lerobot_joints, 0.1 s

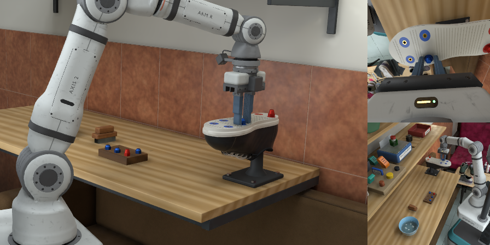R joints 10 13 92 0 75 67, 548 -83 189, 0 0 -100, 97 23 0, 26. Torso joints 321. Base. Camera -330 -1206 478, 52 83 -21, 85 -52 4
{"j1.pos": 9.6, "j2.pos": 13.2, "j3.pos": 91.8, "j4.pos": -0.1, "j5.pos": 75.2, "j6.pos": 67.1, "grip.pos": 24, "t1.pos": 320.7, "forward.pos": 0.0, "left.pos": 0.0, "turn_left.pos": 0.0}

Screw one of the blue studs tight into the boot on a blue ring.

{"j1.pos": 9.5, "j2.pos": 13.2, "j3.pos": 91.7, "j4.pos": -0.3, "j5.pos": 75.3, "j6.pos": 38.2, "grip.pos": 24, "t1.pos": 320.7, "forward.pos": 0.0, "left.pos": 0.0, "turn_left.pos": 0.0}
